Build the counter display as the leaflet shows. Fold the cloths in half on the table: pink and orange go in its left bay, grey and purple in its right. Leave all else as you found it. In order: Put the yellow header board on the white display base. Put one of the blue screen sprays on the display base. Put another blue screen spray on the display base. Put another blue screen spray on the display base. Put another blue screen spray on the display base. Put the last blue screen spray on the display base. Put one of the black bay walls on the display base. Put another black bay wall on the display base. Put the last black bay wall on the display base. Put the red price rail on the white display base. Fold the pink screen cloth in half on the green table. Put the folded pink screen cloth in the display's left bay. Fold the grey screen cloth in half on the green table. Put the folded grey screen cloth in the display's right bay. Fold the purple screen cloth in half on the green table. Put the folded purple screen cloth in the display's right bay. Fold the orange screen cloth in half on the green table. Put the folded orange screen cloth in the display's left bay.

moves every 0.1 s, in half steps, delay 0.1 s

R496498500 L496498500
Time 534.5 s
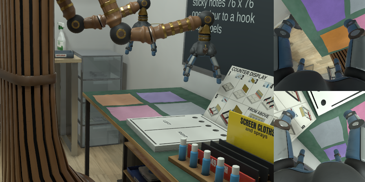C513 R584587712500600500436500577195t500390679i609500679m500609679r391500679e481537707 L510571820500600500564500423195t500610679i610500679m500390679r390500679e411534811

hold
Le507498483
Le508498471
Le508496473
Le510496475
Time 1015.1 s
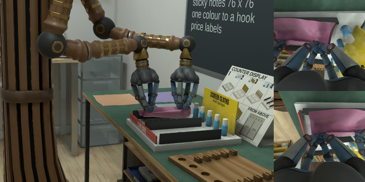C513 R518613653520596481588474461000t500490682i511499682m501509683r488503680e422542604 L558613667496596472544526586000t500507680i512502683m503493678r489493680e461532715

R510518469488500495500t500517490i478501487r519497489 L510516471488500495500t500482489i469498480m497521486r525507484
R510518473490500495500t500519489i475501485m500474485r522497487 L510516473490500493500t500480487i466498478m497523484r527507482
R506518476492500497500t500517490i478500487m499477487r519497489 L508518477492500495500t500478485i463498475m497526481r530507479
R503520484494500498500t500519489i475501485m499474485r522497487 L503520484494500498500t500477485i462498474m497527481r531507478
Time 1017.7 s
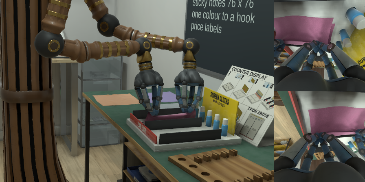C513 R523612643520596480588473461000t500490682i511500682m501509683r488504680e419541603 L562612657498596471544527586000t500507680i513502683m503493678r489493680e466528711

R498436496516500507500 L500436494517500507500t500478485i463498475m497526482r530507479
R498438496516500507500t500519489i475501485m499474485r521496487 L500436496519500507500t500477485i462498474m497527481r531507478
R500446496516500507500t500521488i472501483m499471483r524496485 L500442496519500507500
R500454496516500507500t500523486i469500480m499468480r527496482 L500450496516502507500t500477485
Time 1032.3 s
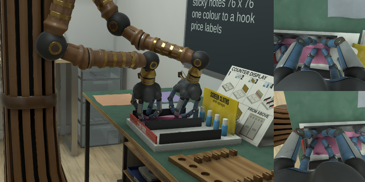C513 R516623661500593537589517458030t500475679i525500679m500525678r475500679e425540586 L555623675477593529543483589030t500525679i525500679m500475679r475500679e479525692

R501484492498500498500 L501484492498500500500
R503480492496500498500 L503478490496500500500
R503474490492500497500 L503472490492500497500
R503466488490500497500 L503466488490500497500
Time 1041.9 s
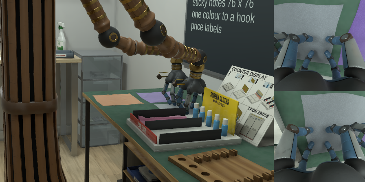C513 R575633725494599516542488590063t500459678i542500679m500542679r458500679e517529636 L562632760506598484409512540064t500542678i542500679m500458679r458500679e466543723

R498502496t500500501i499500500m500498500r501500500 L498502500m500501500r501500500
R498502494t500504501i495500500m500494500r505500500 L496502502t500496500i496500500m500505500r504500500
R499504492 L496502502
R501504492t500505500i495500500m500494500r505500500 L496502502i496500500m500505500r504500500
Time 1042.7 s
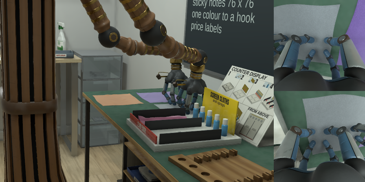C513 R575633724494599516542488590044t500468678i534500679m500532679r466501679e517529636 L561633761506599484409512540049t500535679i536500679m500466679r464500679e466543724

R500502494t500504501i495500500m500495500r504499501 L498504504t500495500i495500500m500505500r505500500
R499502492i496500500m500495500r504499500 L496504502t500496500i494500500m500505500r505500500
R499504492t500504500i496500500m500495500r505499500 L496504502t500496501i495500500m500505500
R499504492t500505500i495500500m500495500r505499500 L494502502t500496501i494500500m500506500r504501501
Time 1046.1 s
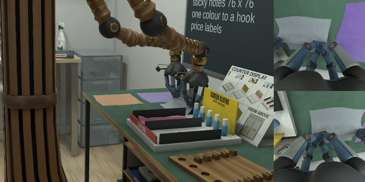C513 R576623721494598516542488590000t500490680i513497682m499508683r487501680e517520633 L560622764506598484409513540000t500510680i511502682m498493682r486499680e466531725

L496496500
hold
hold
hold
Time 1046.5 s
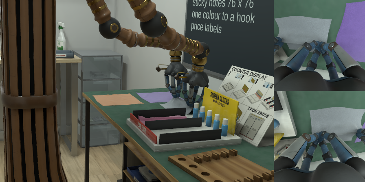C513 R576623721494598516542488590000t500490680i513497682m499508683r487501680e517520633 L560623764506598484409513540000t500510680i511502682m498493682r486499680e466532725

hold
R500492496 L496494500
R500484494 L496488502502500502500
R500478494 L496480502
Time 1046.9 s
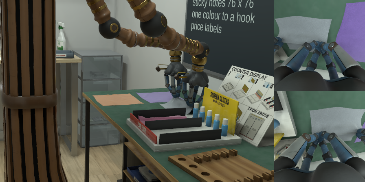C513 R576622721494598516542488590000t500490680i513497682m499508683r487501680e517520633 L560622764506598483409513540000t500510680i511502682m498493682r486499680e466532725

R498474494 L496474500
R499470492500500500500 L496468500
R498464494 L496464500
R498458496 L496458500
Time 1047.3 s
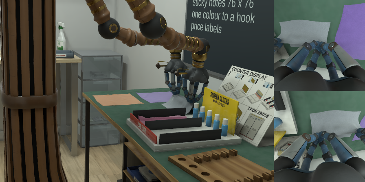C513 R576617721494598517542487590000t500490680i513497682m499508683r487501680e516522630 L560617764506599484409512541000t500510680i511502682m498493682r486499680e465532724

R496454494 L494452502
R493452491 L490450499
R487456491 L484456497
R475470488 L470472494
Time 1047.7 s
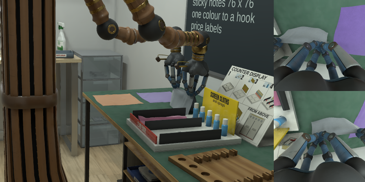C513 R575606721494598517542487590000t500490680i513497682m499508683r487501680e514524626 L559607764506599484409512541000t500510680i511502682m498493682r486499680e462534723

R463488483 L459488489
R457500481 L455498487
R457506479 L453504486
R457512479 L455512485
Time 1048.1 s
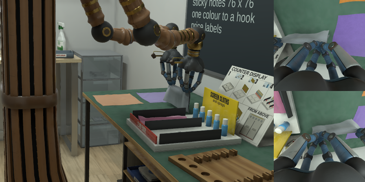C513 R568604719494598517542487590000t500490680i513497682m499508683r487501680e509528623 L552604762506599484409512541000t500510680i511502682m498493682r486499680e456537720

R459518479 L457518485
R461520479 L457520487
R461520479 L457520487
R459518479 L457518485
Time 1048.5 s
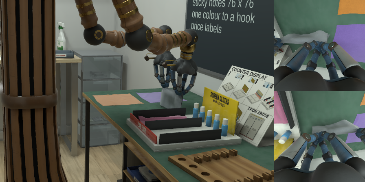C513 R559608715494598517542487590000t500490680i513497682m499508683r487501680e502533619 L543608758506599484409512541000t500510680i511502682m498493682r486499680e447540717

R459516479 L457514485
R459516479 L455514485
R459516479 L455516485
R459518479 L457518485
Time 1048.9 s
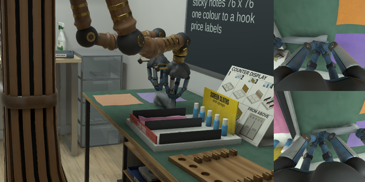C513 R550612712494598517542487590000t500490680i513497682m499508683r487501680e494537615 L534612755506599484409512541000t500510680i511502682m498493682r486499680e438543714

R461518479 L457518485
R461520479 L457520485
R459520479 L457520485
R461520479 L459520485
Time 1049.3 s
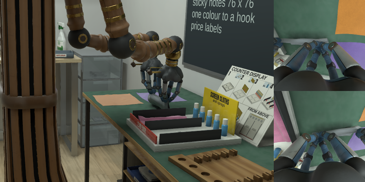C513 R541616709494598517542487590000t500490680i513497682m499508683r487501680e486540611 L525617751506599484409512541000t500510680i511502682m498493682r486499680e429545711

R461522479 L459520487
R461524481 L459522487
R463524481 L459524487
R463524481 L459524487
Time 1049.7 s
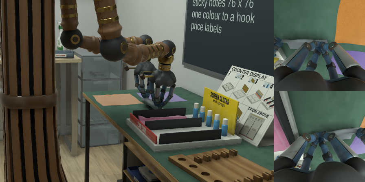C513 R531622705494598517542487590000t500490680i513497682m499508683r487501680e477543606 L515622748506599484409512541000t500510680i511502682m498493682r486499680e419545708

R463524481 L461524487
R467524481 L465524487
R473520484 L471520490
R477516486 L475516492
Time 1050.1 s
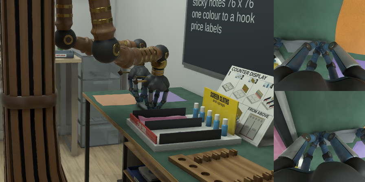C513 R525627702494598517542487590000t500490680i513497682m499508683r487501680e472544604 L508627745506599484409512541000t500510680i511502682m498493682r486499680e414546706

R483514489 L478514494
R487512491 L482512497
R491508491 L488508497
hold
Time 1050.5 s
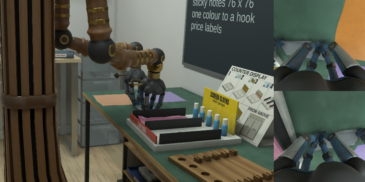C513 R520630701494598517542487590000t500490680i513497682m499508683r487501680e468545603 L504631744506599484409512541000t500510680i511502682m498493682r486499680e410545705

L496500500
hold
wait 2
R500498498t500523485i465503475m501462476r533499478 L498498500t500477485i466498475m502536476r531501479
R498498500t500510492i479503484m501480488r520499486 L498498498t500489491i480498485m502519489r518501486
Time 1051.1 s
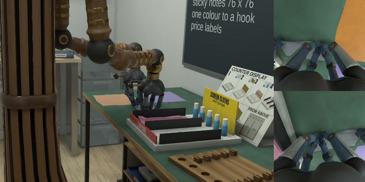C513 R520631701494598517542487590000t500490680i513497682m499508683r487501680e468545603 L504631743506599484409512541000t500510680i511502682m498493682r486499680e409545705

R498498500t500489497i506503495m501507496r491499498 L500498496t500513499i509498497m502492496r492501497
R498498500t500478498i524503498m501531499r476499499 L500496496t500525500i524497500m502472499r473500502
Rt500474501i527503499m500532498r472499500 L500496496t500525501i528496499m502465496r474500501
R498498502t500479501i523501501m500530499r479500501 L500498494t500519500i524498499m501469498
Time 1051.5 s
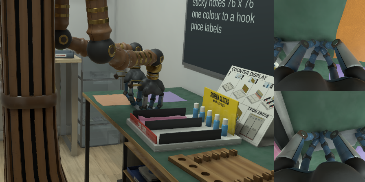C513 R520631701494598516542488590027t500475678i525499678m500521680r474500678e468545603 L504631743506599484409512540027t500528679i524500680m500481680r472500679e409545705

R498496504t500490500i510501500m500512498r491500500 L501498492t500508499i511500499m500485499r493500499
R498494504i503500500m500504499r498500500 L501496492t500503500m500496500
R498494502 L500492494
R496492504 L500490494
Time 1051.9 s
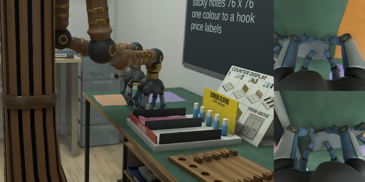C513 R519630702494598516542488590060t500460678i540500678m500540679r460500678e469544603 L504631742506599484409512541060t500540679i540500678m500460678r460500679e409545705

R496488506 L501488492
R496484506 L501486492
R496482506 L501482492
R496482506 L501480490
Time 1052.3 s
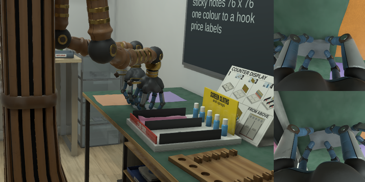C513 R519628704494598516542488590060t500460678i540500678m500540679r460500679e469544604 L505628741506599484409512540060t500540679i540500679m500460678r460500679e409545704

R495482508 L503480490
R495480508 L503482492
R496482506 L501482492
R496484506 L501484492
